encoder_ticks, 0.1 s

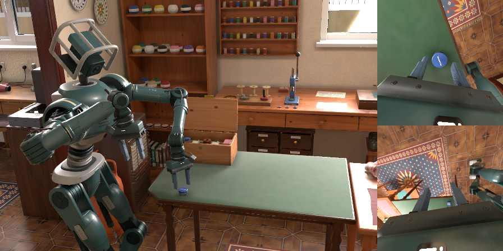R joints 105 76 -79 121 -80 102 -43, 377 -323 1132, 18 1 -98, -98 0 -18, 49. L joints 81 23 -109 99 -109 63 44, 427 44 831, 11 -9 -99, -63 -78 0, 57. Torso joints 427. Base. Camera 959 -1574 1740, -27 90 -35, 96 27 -5
3245,2909,1148,3430,1135,3211,1556,49,2966,2311,806,3179,811,2769,2546,57,427,0,0,2048

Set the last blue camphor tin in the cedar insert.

3245,2909,1148,3430,1135,3211,1556,49,2962,2312,804,3177,807,2765,2545,57,426,0,0,2048
